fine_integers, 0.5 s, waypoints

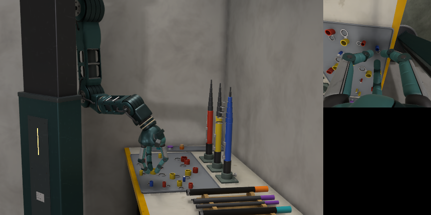R 63 -338 70, 0 0 -100, -37 93 0, 21, tips 0 -19 152, 16 9 152, -16 9 152. Base. Camera -1062 -1232 548, 79 59 -17, 61 -80 1
6318,-33841,7016,-5889,30828,4,2071,0,-1884,15233,1607,928,15186,-1608,928,15230,0,0,0

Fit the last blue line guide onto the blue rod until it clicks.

6335,-33855,4119,-5515,30899,7,2118,0,-1893,15233,1651,949,15172,-1617,900,15203,1,0,2
